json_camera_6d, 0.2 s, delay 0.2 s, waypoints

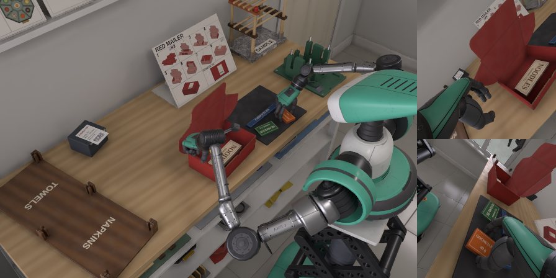R 349 -109 1935, -1 70 72, -82 41 -40, 50, tips 15 13 124, 24 81 125, 6 75 125, -10 40 66, -21 39 59. L -32 61 1520, 0 69 72, 54 61 -58, 28, tips 15 -25 124, 24 -68 125, 7 -68 125, -10 -40 66, -21 -39 60. Base. Camera 1330, 0 -70 -71
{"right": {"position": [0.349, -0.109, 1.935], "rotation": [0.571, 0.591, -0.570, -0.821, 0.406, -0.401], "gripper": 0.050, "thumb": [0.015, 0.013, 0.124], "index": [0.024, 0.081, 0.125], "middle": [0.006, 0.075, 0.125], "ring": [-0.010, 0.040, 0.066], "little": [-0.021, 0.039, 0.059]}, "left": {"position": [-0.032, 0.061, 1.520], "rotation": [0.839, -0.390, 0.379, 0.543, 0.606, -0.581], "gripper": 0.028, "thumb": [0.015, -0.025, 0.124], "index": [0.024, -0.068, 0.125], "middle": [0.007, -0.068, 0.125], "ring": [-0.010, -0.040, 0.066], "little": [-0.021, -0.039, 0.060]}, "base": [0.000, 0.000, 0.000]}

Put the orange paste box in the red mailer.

{"right": {"position": [0.350, -0.115, 1.929], "rotation": [0.571, 0.589, -0.571, -0.821, 0.409, -0.398], "gripper": 0.030, "thumb": [0.016, 0.034, 0.121], "index": [0.023, 0.068, 0.124], "middle": [0.006, 0.062, 0.122], "ring": [-0.010, 0.040, 0.061], "little": [-0.020, 0.040, 0.055]}, "left": {"position": [-0.033, 0.060, 1.521], "rotation": [0.839, -0.389, 0.379, 0.543, 0.605, -0.582], "gripper": 0.028, "thumb": [0.015, -0.025, 0.124], "index": [0.024, -0.068, 0.126], "middle": [0.006, -0.069, 0.126], "ring": [-0.010, -0.040, 0.067], "little": [-0.021, -0.038, 0.061]}, "base": [0.000, 0.000, 0.000]}
